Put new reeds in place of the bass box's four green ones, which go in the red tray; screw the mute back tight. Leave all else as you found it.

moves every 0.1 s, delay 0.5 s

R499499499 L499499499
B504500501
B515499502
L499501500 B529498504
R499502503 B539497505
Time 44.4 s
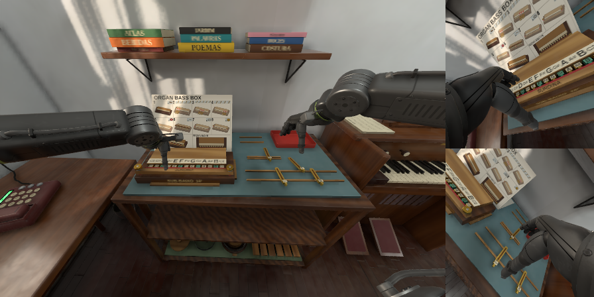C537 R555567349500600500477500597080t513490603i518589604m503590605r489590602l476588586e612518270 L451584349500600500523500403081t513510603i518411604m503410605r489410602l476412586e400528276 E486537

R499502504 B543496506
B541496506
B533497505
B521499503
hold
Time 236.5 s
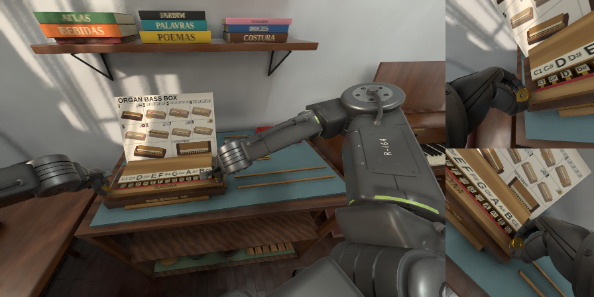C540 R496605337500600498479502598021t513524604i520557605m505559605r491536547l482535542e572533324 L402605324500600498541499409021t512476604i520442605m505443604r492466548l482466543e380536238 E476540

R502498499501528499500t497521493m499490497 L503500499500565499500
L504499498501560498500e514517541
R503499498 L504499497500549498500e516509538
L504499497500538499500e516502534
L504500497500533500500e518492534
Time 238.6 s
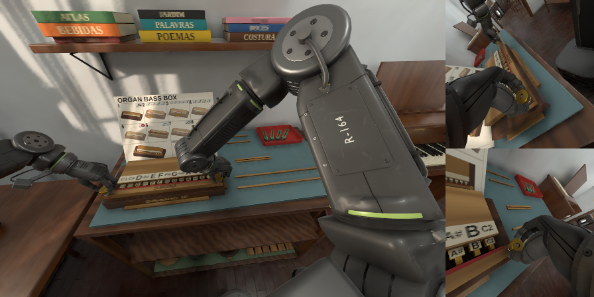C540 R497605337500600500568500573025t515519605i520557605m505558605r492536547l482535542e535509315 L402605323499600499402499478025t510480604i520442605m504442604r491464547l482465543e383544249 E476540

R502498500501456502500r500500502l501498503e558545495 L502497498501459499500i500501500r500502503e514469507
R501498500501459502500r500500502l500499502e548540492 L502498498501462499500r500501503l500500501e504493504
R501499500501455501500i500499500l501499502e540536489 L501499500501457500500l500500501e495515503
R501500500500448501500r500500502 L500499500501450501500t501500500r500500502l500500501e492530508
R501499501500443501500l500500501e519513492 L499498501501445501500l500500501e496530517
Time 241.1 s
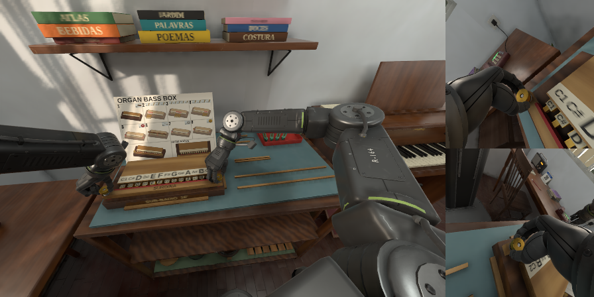C540 R496605337501600500425501433021t512522604i521556605m505557606r492533553l483533548e577547324 L402605323500600500600500502021t513478604i519444605m505445604r492466552l482467547e405519264 E476540

R501499500501564500500 L501499499501562500500e481524464
R501498500502564501500 L501499498501561499500r500499499l500499499
R501498500502561501500e462492520 L501499498501558499500
R502499500501560500500r499501499l500501499e448476521 L501499499501557499500e495525496
R501499499501560500500e431453516 L502499499501558499500
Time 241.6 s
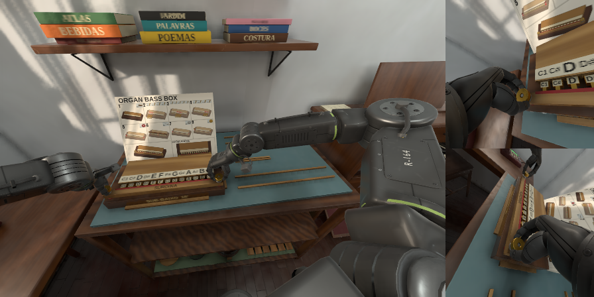C540 R497605337502600499403502525021t512523604i520555605m505557606r492533549l482533545e590542317 L402605324500600499560499420021t513477604i520443605m505444605r492466549l482467544e382534243 E476540

R502499499501562499500e419436506 L502499498501560499500i498514496m500510496r500499499l500499499
R503499500501566498500e410431493 L502499498501564498500
R503498500501565498500r500501499e416444485 L502499498501562498500
R503498499501554498500e435465484 L503498498500552498500
R503498499501542499500e455480487 L503498498500541499500
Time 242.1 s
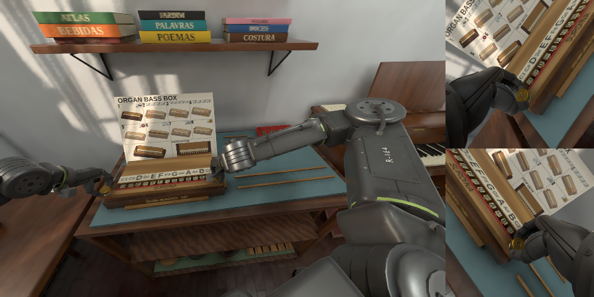C540 R496605336500600499456501590021t513523604i521556605m505557606r492534548l482534544e579542323 L402605323499600498481498402021t512476604i520443605m504444605r492466548l482466543e376542232 E476540

R503498498500534500500t499522492m500489495e465486488 L503499498500534500500e517496532
R503498498500531500500t499519493i498491497m500491496e468487487 L504499497500531500500t504483495i498512497m500509497r499499500e521478534
R502498498500522500500t499509498i499496499m500496499 L503498497499522501500t502492498i499505499m500504499r500499500e519474528
R502499498500510500500t501500500i500501500m499500500 L501498498499509501500t501499500i500498500m500499500r500501500
R502499498500484500500t501499500i500502500m499501500e503494497 L501499498499484501500t500499500i501497500m500497500r500501500e497489492
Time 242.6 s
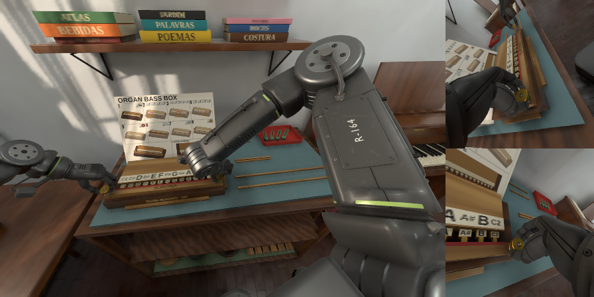C540 R496605337500600499549500587021t514522604i521555605m505556606r491535547l482535543e545517321 L402605324500600500410500456021t512476604i520442605m504443605r492465547l482465542e380552244 E476540

R502499498500457500500t501499500i500502500m500502500 L501500497500458501500t500500499i501497500m500497500e481497467
R501499499499437500500t499499500i500503500m500503500 L501499497500440501500t501501499i500497500m500497500
R501500498498429500500t498498500i500505500m500505500e557504507 L501498498501433500500t502503500i500495500m500496500
R500500498498431501500t498497500i500505500m500505500r500500503l501498502e576525516 L502497500501434499500t501504500i500497500m501496500r500502502l500501502
R500500498499436502500t499498500r500499503l500499504e587544518 L502498501501439499500t501503501m501497500r500501505l500501503
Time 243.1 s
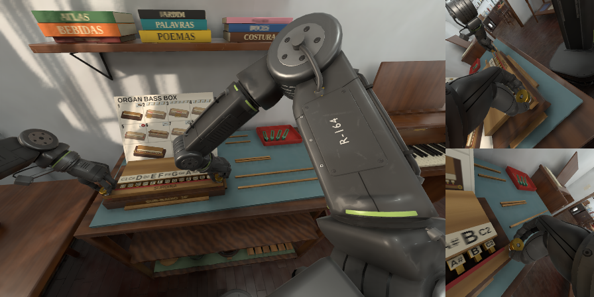C540 R497605336500600500584500554023t514520605i521555605m506556606r491536547l482535543e533512316 L402605323501600500400501502023t511479604i519443605m504444605r492464547l482465542e386546254 E476540

R500500499500442502500t499499500r500498506l500499503e585552512 L503498501501445499500m501499500l501502505e511454493
R501500500501449502500r500500504e573551504 L502498499502452499500m500501500r500500503l500501503e517455503
R501499500501456502500i499500500r500500503l501499504e561546497 L502498498501458499500r500500502e514468506
R501498500501459502500r500500502e550541494 L501499498501462499500m500501500r500500502l500500501e506489504
R501499499501456501500e542535491 L501499499501459500500e497511503
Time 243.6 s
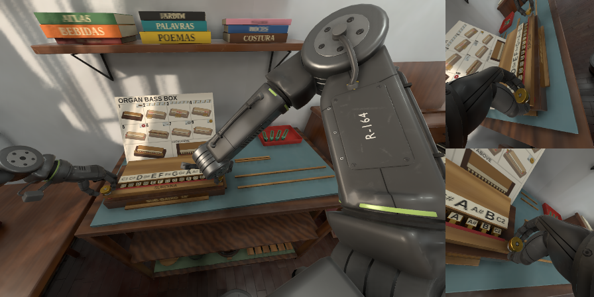C540 R497605337501600499526500597031t514517605i521560605m505561606r491536547l482535543e549511319 L402606324498600499423498436031t511481604i520438605m504438605r492465547l482465542e379541239 E476540

R501499499500450501500r500500502 L500499500501453501500r500500502l500500501e492527506
R501499500500446501500r500500501e519510491 L500498501501448501500l500500501e494532514
R500498501500445502500m500499499e512518497 L499498500501446501500l500500501
R499497502500446503500e507531503 L500499500501447500500l500500501
R500498501500443503500 L501500500500445500500e523492541
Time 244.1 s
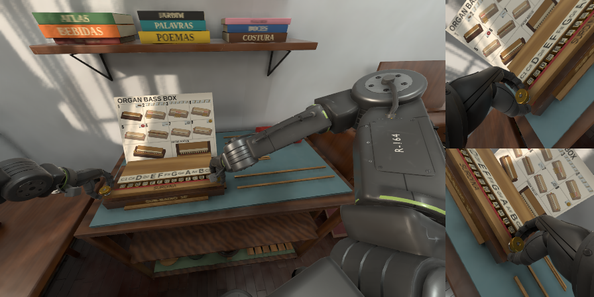C540 R496605337501600499443502582035t513515605i520563605m505563606r492534554l482532549e579531320 L402605323500600499496499400034t512484605i520437605m505437605r492466553l482467547e382525237 E476540

R501499501500437503500 L502500499499440500500l501500501e540475551
R500498500499431503500 L501500498499435501500e557462556
R499498499499429503500 L500499498499432502500e568462556
R499498498499439502500t500506500i500495500m500496500 L500497499500442502500t500494500i500505500m500504500e558477544
R499499498499463501500t500512500i500489500m500490500 L501496500500464501500i500511500m500510500
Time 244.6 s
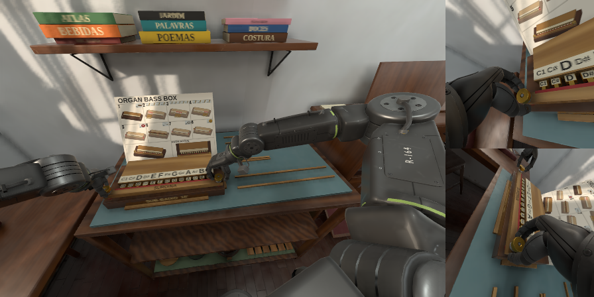C540 R497606337503600499403503525034t513515605i520563605m505563605r492534555l482532550e588540318 L402605324501600500560499420034t512484605i520437605m505437605r492466555l482467549e382534244 E476540

Rt500506499i500498500m500498500 Lt500494500i500506500m500510500
R500499499t500510497i500497499m500496498r500500499l500501499 Lt501500500i500501500m500502500
Rt501519493i499494497m500493496r500500498l500500498 Lt501491498i499504499m500502499
Rt501521493i499492497m500492497r500500498l501500498 L501499498500501500500t502482495i498509498m500505497r500500498l500500498
R500499499501512500500t501521493i499490497m500489497r500500498l501500498 L500499498500512500500t502476492i498513496m499510495
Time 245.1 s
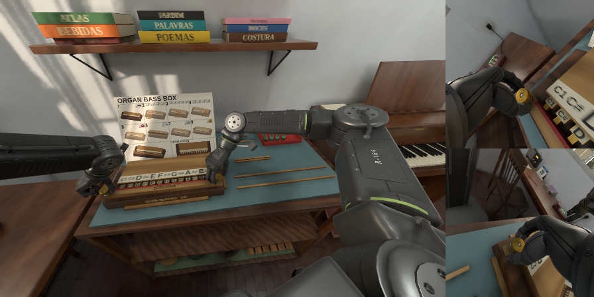C540 R496605337501600500432500427032t513517605i520561605m505561605r492534555l482532550e575548325 L402606323500600500599500511032t512482605i520438605m505438605r492466555l482467550e404521264 E476540

R500499499501535500500r500500498l501500498e524495489 L499499498500534500500t502479493r500500497e489490485
R500499499501556500500t501517495i499491498m499490497r500500498l500500498 L500499497500554500500t501478493i498514496m500511496l500500498e469497469
R500499499501568500500t501519494m499489496r500500498l500500498 L501500498500565500500t501477492i498513496r500500498e447517455
R500499499501569500500t502519494i498490498m499488496r500500498l500500498 L501499498500566500500r500500498l501499498e436539446
R500499499500564501500i498489497r500500498 L500499499500562500500e441549445
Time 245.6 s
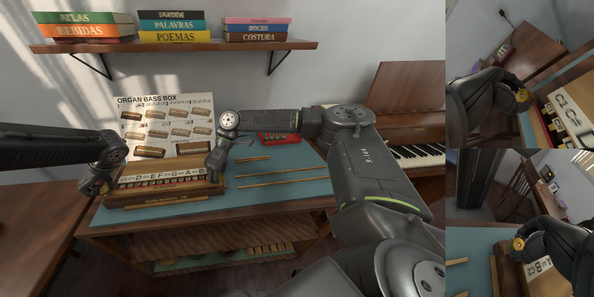C540 R496605337501600499443500418022t513523604i520557605m505559605r492534554l482533548e573548326 L402605323500600500597500524023t513479605i521443606m505442606r492466555l482467550e407521267 E476540

R500499498500560502500t501519493r500500498l500501498e514497490 L500499499501559500500t500479493m499512496r500500498l500500498e453547447
R501499499501560501500e507511498 L500499499501559500500
R501499500501564501500 L500499498501562500500e477527459
R501499501502565501500r500501499l500501499 L500499498501562500500t502479492r500499498l500499499
R501498500502562501500 L500499498501559499500
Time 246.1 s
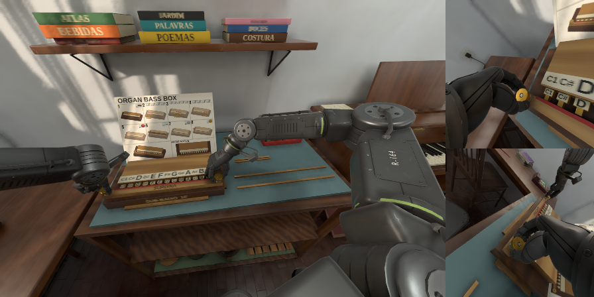C540 R496606337503600500402503482021t514524604i521557605m505559605r492534550l482533545e586544320 L402605324500600499587499451021t513476604i521443606m505442605r492467551l482467546e392524253 E476540

R501499500501560500500e452482521 L500499499501557499500e494522493
R501499499500560500500t498519494r499501499l500501500e437461518 L500499499501557499500
R501499499501561499500e421437509 L500499499501560499500t502479493m500512495r499499499l500499499
R502499500501565499500e412431497 L500499499501563499500
R503498500501566499500e412439486 L501499499501564498500
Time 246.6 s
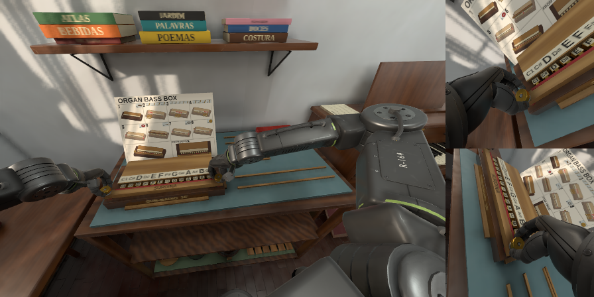C540 R496606337501600499429502570021t515524604i521557605m504559605r492534548l482534543e587544319 L402606323499600498513498401021t512476604i521443606m504442605r492466549l482466544e377539234 E476540

R503498500501558499500e430459484 L502498499501555498500
R503498499501545499500e450477486 L502498499500544499500
R503498498500536499500e462485488 L503498498500535500500e516502532
R503498498500532499500t499521492e467487488 L504499498500532500500e520485533
R502498498500526500500e473490489 L503498498500525500500e520474530
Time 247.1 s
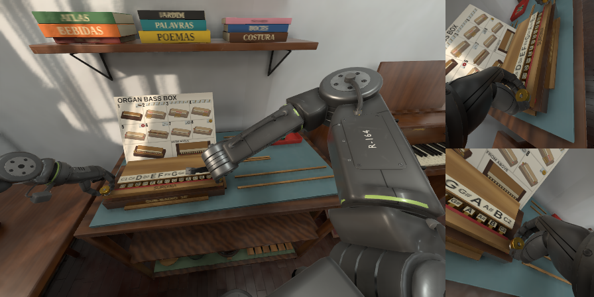C540 R496606336500600499505501600021t514524604i521557605m504558605r491536547l482535543e559526325 L402605323498600499437498422021t512477604i521443606m504443605r492465547l482465543e377549236 E476540

L502498498500514501500
hold
L501498498500501501500
hold
hold
